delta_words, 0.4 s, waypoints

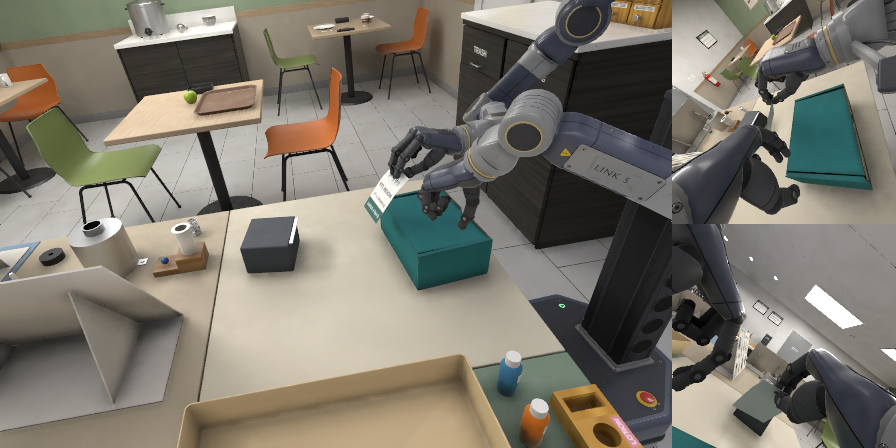R 89 383 718, -76 63 -17, -62 -77 -13, 0, tips 15 41 123, 23 52 124, 6 53 124, -10 43 56, -22 42 51. L 162 412 589, -1 100 2, 69 2 -73, 39, tips 15 -20 124, 24 -74 125, 7 -74 125, -10 -40 66, -21 -39 60. Base. Camera 1363, -6 57 82, 99 11 0

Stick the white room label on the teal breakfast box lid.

R right 69 down 4 near 5 tipleft 1t500509497i499494498m500497498r500499500l500500500 L right 0 tipaway 0 close 1t500500500i500501500m500501500r500500500l500500500 B499500500
